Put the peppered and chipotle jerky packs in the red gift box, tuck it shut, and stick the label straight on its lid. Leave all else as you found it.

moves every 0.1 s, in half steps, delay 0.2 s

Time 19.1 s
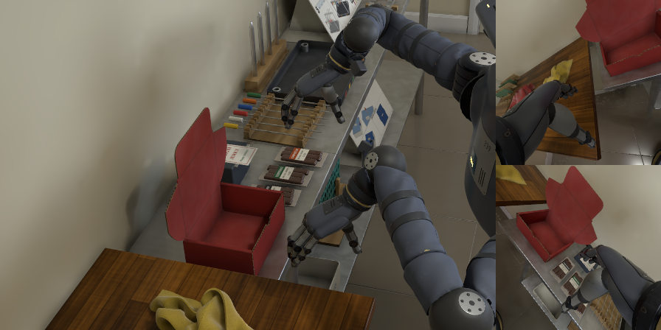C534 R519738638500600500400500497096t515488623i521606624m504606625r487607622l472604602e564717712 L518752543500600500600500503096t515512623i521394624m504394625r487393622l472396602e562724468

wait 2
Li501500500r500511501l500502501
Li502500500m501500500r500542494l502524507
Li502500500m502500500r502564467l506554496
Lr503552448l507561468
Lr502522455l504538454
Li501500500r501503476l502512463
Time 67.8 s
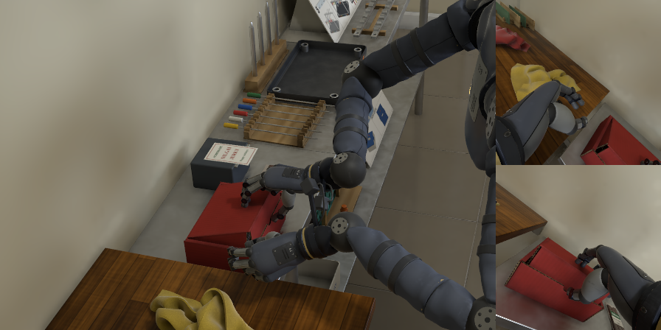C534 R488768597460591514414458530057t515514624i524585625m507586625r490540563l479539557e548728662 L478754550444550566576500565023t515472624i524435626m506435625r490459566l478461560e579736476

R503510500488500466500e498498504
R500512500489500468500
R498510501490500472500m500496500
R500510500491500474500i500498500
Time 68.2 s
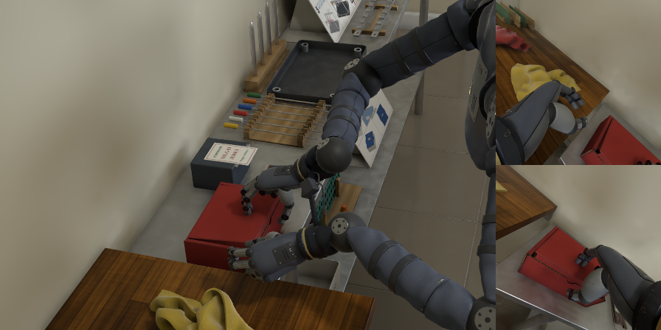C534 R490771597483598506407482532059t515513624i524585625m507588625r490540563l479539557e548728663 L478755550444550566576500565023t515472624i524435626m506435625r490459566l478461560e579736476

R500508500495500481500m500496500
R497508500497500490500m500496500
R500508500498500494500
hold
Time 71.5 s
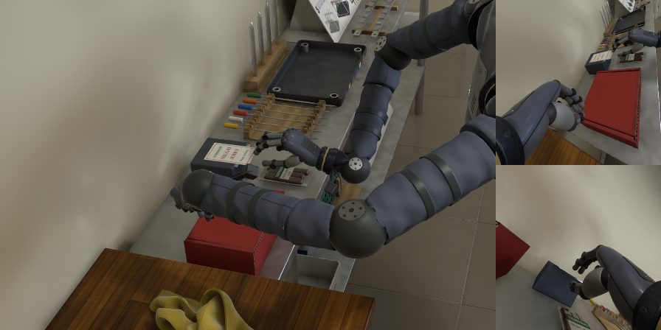C534 R489774658414542529460409513023t515528624i523566625m506566625r490540566l479539560e572731699 L458755582505599516528514405000t516456621i523443624m506445623r490460562l479461556e523704510

L490502519493512504500
hold
hold
hold
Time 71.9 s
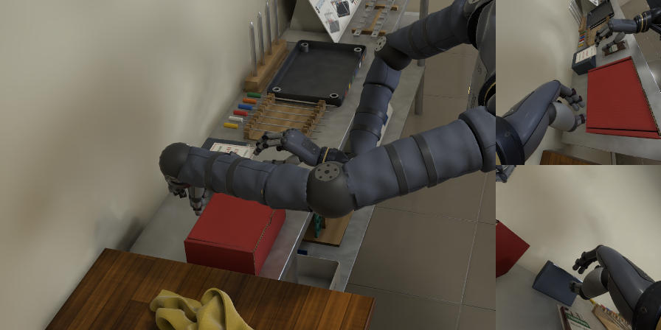C534 R489775659414543529460410514023t515528624i523566625m506566625r490540566l479539560e572731699 L454756590502600505510505401013t515467625i523439626m506439625r490460566l479461559e520702522

hold
hold
R500500503 L500500503
R501498502
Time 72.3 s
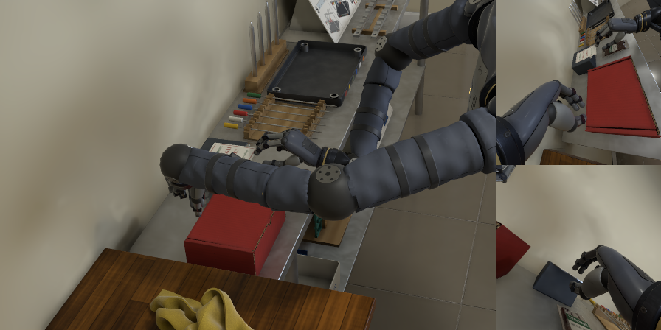C534 R489774658414542529460409513023t515528624i523566625m506566625r490540566l479539560e572731699 L454756589502600505510505401013t515467625i523439626m506439625r490460566l479461559e520702522

hold
hold
R497500503
R482502507e489494496
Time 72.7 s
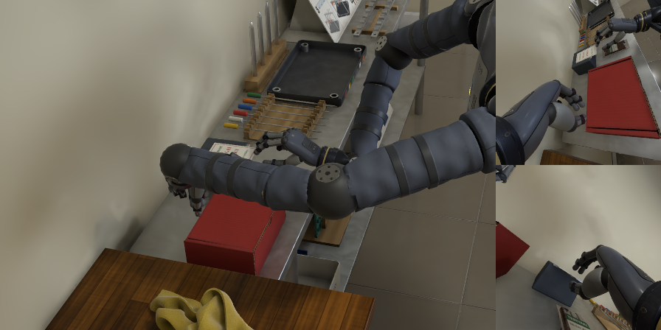C534 R489774659414542530460409513023t515528624i523566625m506566625r490540566l479539560e572730699 L454756589502600505510505401013t515467625i523439626m506439625r490460566l479461559e520702522

R468502511t500501500e485492494
R468502511i500499500m500499500e488494495
R475502510t500504500i500496500m500496500
R485500507t500505500i500495500m500495500
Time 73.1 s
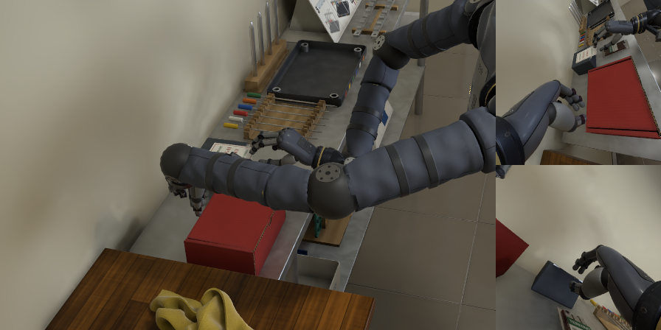C534 R484775660414542530460409513022t515529624i523566625m506566625r490540566l479539560e570729698 L454756589502600505510505401013t515467625i523439626m506439625r490460566l479461559e520702522

R491500502i500495500m500495500
Rt500504500i500495500m500495500
Rt500504500i500495500m500495500
Rt500504500i500495500m500495500
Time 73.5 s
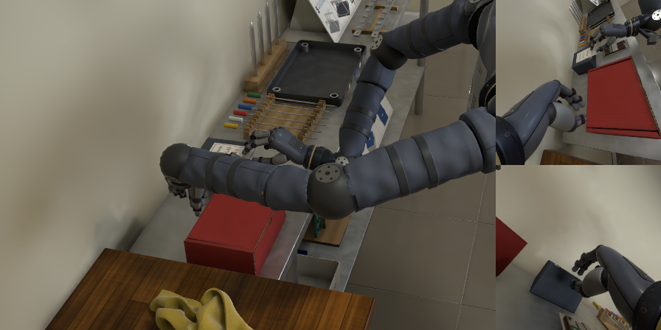C534 R481775662414542530460409513012t515533624i524561625m506560625r490540566l479539560e569729698 L454756589502600505510505401013t515467625i523439626m506439625r490460566l479461559e520702522

Rt500504500i500495500m500495500
Rt500504500i500495500m500495500
Rt500504500i500497500m500499500
Rt500505500i500500499
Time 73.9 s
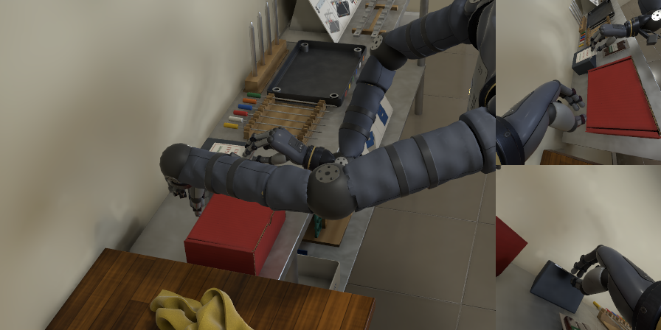C534 R481775662414542530460409513002t515538624i524555626m507555626r490540566l479539560e569729698 L454756589502600505510505401013t515467625i523439626m506439625r490460566l479461559e520702522

Rt500505498i499496498m499496498
R500500500t501510496i498493497m499493497r500500497l500500498
Rt501513495i498490497m499490496
R504500499m500491496r500500497l501500497
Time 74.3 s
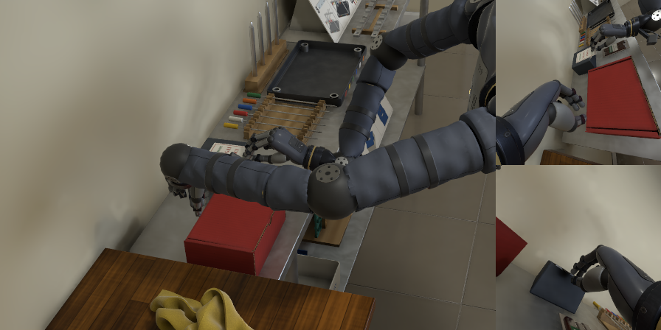C534 R481775662414542530460409513000t515540625i524555626m506555626r490540566l479539560e569729698 L454756589502600505510505401013t515467625i523439626m506439625r490460566l479461559e520702522

R510498497t501512495r500500497
R516496494r500500497l501500498
R525492492r500500497l500500498
R532478489500498503500
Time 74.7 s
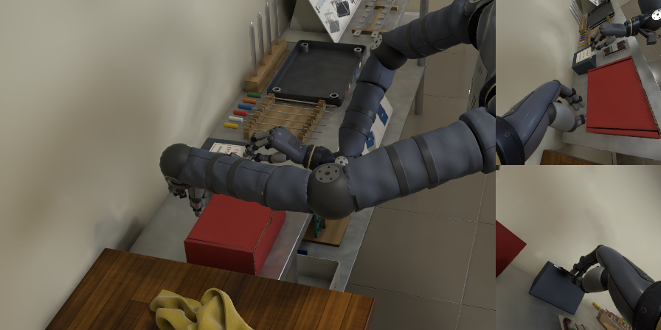C534 R481774662414542530460409513000t516541624i524554626m507554626r490540562l479539556e569729698 L454756589502600505510505401013t515467625i523439626m506439625r490460566l479461559e520702522

R523458494502500509500r500500497l500500498
R509442482503500510500e495482509
R495430465m499494497r500501498l500501498e483478501
R490428441e473484486
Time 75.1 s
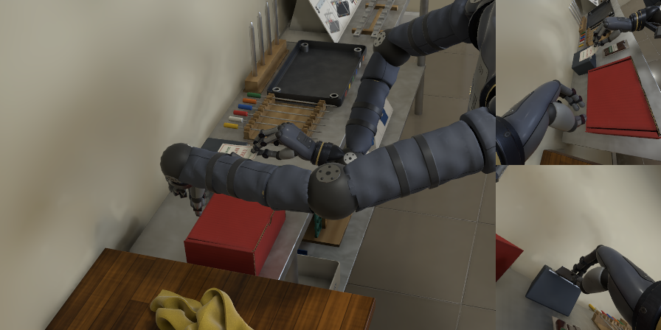C534 R487767660413539530463408512000t515541623i524552625m507552625r490540559l479540554e571727701 L455756589501600505510505401013t515467625i523439626m506439625r490460566l479461559e520702522

R489438421503500503500e465498467
R490452407r499501499l500501499e458510449
R490468400501500504500e457518435
R490484397501500504500e459522422
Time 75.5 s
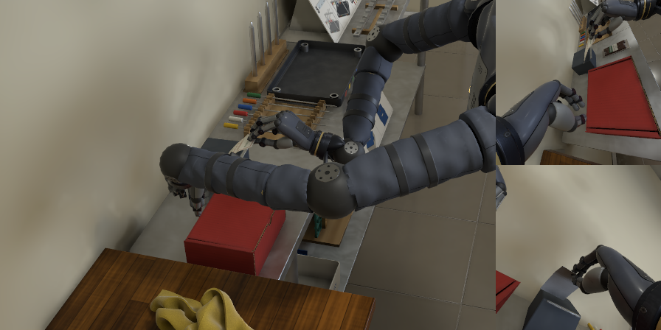C534 R485753645412536530466407511000t515541623i524552625m507552625r490541558l479541552e563726694 L454756589502600505510505401013t515467625i523439626m506439625r490460566l479461559e520702522

R492496395501500504500r500501499l500501499e464526413
R493504394501500504500e470526408
R495510393501500504500e488536404
R495518400501500504500e510552406
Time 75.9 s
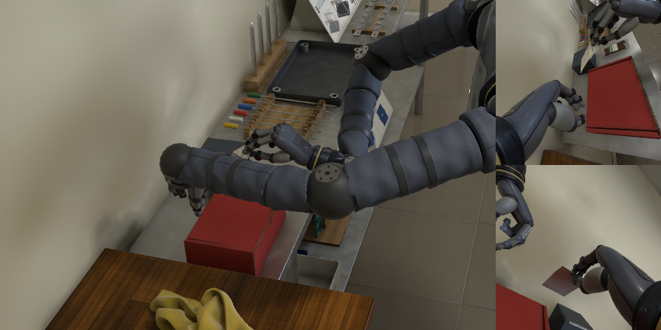C534 R482750622411533531468406511000t515541623i524552625m507552625r490542556l478542551e555731675 L454756589502600505510505401013t515467625i523439626m506439625r490460566l479461559e520702522

R499528410e521552413
R501524435
R500512472
R500502497500498500500
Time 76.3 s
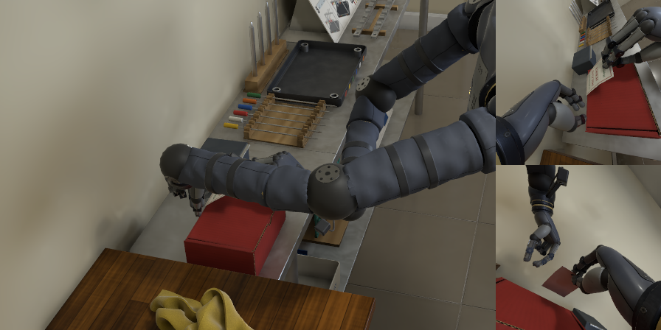C534 R481755601410531531470405510000t515541623i524552625m507552625r490542556l478542551e557741656 L454756589502600505510505401013t515467625i523439626m506439625r490460566l479461559e520702522

hold
hold
hold
R500500497
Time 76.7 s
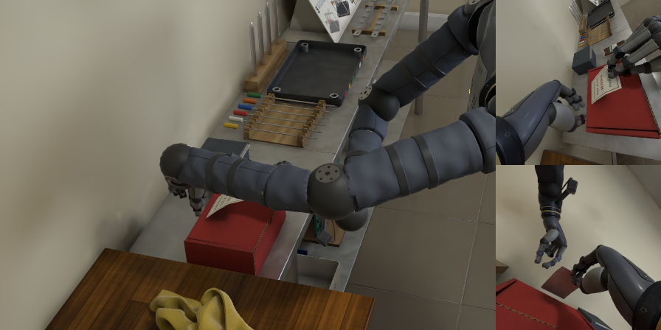C534 R481755600410531531471405510000t515541623i524552625m507552625r490542556l478542551e557741656 L454756589502600505510505401013t515467625i523439626m506439625r490460566l479461559e520702522

R500500497
R500500497
hold
hold
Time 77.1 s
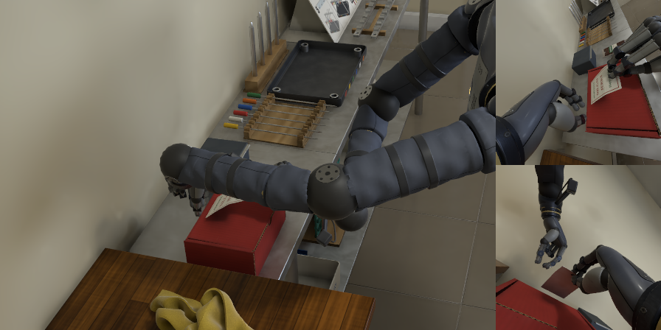C534 R481755599410531531471405510000t515541623i524552625m507552625r490542556l478542551e557741656 L454756589502600505510505401013t515467625i523439626m506439625r490460566l479461559e520702522

hold
R500504503
R498510507498502501500
R498512507496502501500
R499510506t502511496m499494496r500501500 L503502503
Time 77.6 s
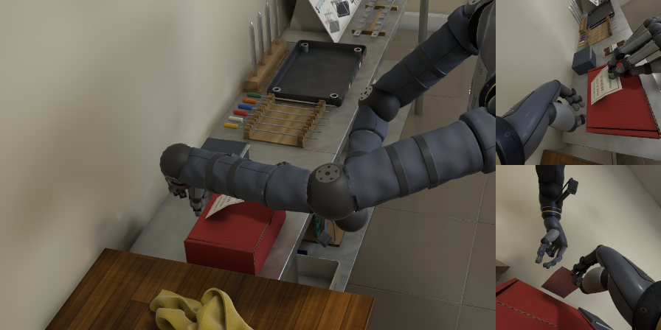C534 R481756600410531531471405510000t515541623i524552625m507552625r490542556l478542551e558741656 L454756589502600505510505401013t515467625i523439626m506439625r490460566l479461559e520702522

R501514504498500501500 L512512524
R504522502 L523524546e499508514
R510526497 L530530555e500508513
R515526496 L530530553
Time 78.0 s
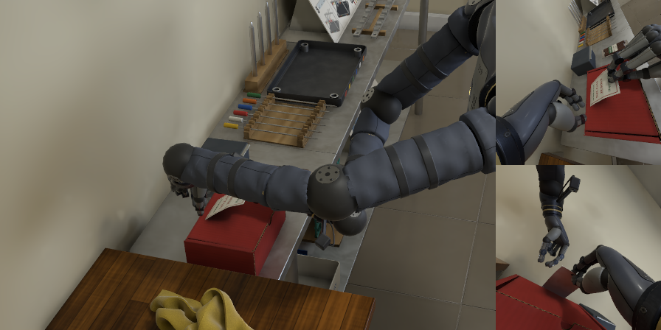C534 R481760601410531531472405512000t515541623i524552625m507552625r490543556l478542551e559742655 L457759594502600505510505401013t515467625i523439626m506439625r490460566l479461559e520703524

R516522494 L533534546
R513518494 L532536539
R507514496 L519534520
R503508500t502508497i499495498m499495498 L507528505
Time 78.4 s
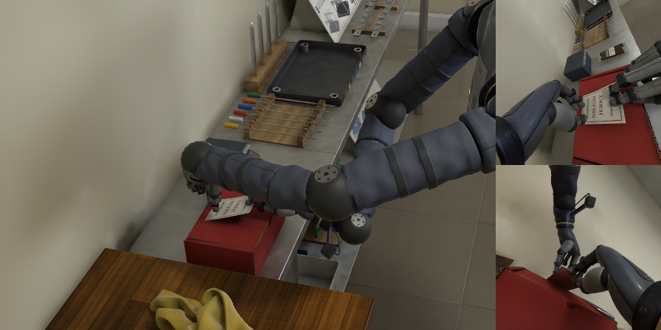C534 R484765600410531531472405512000t515541623i524552625m507552624r490543556l478542551e561745653 L464766605502600505510505401013t515467625i523439626m506439625r490460566l479461559e520707526

Rt501503499i499498499m500498499 L500522500
R500502500t500499500i500501500m500501500 L500514500
Rt500498500i500503500m500502500
R500498500497500497500t500497500i500504500m500504500
